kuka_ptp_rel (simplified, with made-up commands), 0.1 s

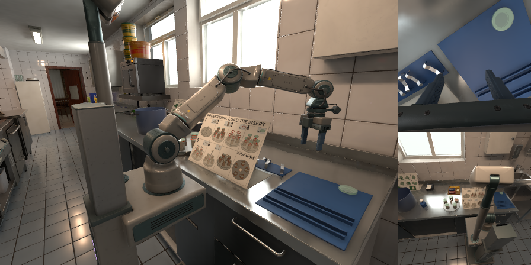R joints 8 48 -45 68 32 78 -23, 588 -315 175, -3 2 -100, -44 -90 0, 71. Torso joints 563. Base. Camera -233 -610 429, 59 76 -25, 79 -62 -3

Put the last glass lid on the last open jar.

PTP_REL {A1 2.80, A2 2.58, A3 0.72, A4 -2.85, A5 1.33, A6 -1.21, A7 0.87}
